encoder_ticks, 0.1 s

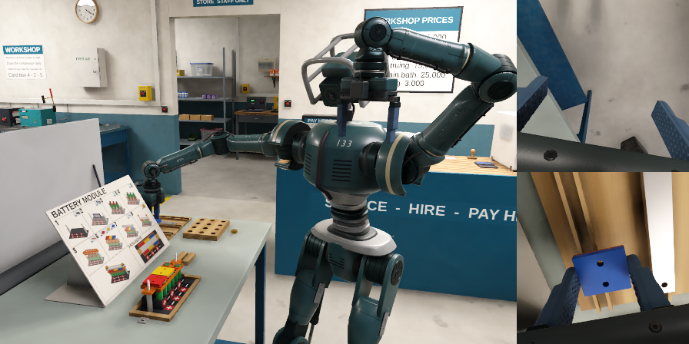R joints 68 81 -85 65 -87 73 38, 387 -633 59, 0 -1 -100, -81 -59 0, 50. L joints -8 138 44 99 -36 104 -141, 330 255 494, 0 0 -100, 0 100 0, 110. Torso joints 454. Base. Camera 1078 711 610, -67 -71 -23, -73 68 1
2818,2965,1080,2790,1063,2873,2482,50,1956,3620,2544,3170,1635,3229,441,110,454,0,0,2048

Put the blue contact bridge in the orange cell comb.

2819,3066,1089,2980,1048,2886,2541,40,1955,3620,2544,3170,1634,3229,441,110,454,0,0,2048
